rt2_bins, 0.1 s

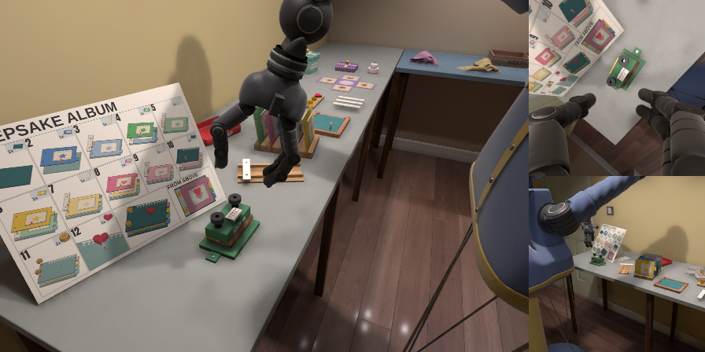R 551 91 199, 29 17 -94, -83 -44 -34, 69, tips 0 -47 177, 15 45 178, -15 45 178. Base. Camera 303 552 509, 36 -77 -54, -90 -43 1

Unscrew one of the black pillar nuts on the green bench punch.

0 133 130 124 126 133 125 179 128 130 128 128 126 128 128 126 128 128 128 128
